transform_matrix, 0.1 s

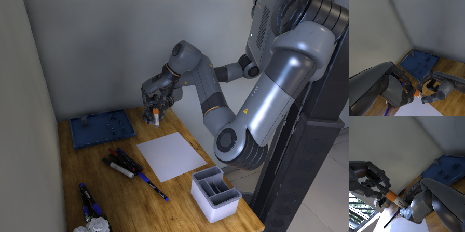R 436 5 91, -27 96 -10, 96 27 -5, 12, tips 17 31 123, 25 59 125, 6 59 124, -14 43 56. L 437 26 170, -4 -12 -99, -98 -20 7, 8, tips 17 -29 123, 25 -62 125, 6 -44 75, -13 -40 66. Base. Camera 306 766 625, 6 -83 -56, -99 -11 5
right matrix: 0.021 0.963 -0.270 0.436 0.106 0.266 0.958 0.005 0.994 -0.049 -0.097 0.091; gripper: 0.012; thumb: 0.017 0.031 0.123; index: 0.025 0.059 0.125; middle: 0.006 0.059 0.124; ring: -0.014 0.043 0.056
left matrix: 0.205 -0.978 -0.044 0.437 -0.972 -0.198 -0.123 0.026 0.112 0.068 -0.991 0.170; gripper: 0.008; thumb: 0.017 -0.029 0.123; index: 0.025 -0.062 0.125; middle: 0.006 -0.044 0.075; ring: -0.013 -0.040 0.066
base: 0.000 0.000 0.000

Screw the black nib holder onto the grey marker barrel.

right matrix: 0.021 0.963 -0.270 0.436 0.107 0.266 0.958 0.006 0.994 -0.049 -0.097 0.091; gripper: 0.000; thumb: 0.018 0.047 0.118; index: 0.025 0.049 0.122; middle: 0.006 0.054 0.122; ring: -0.013 0.043 0.056
left matrix: 0.218 -0.975 -0.042 0.437 -0.971 -0.212 -0.113 0.026 0.101 0.065 -0.993 0.170; gripper: 0.003; thumb: 0.017 -0.032 0.123; index: 0.025 -0.057 0.124; middle: 0.006 -0.044 0.074
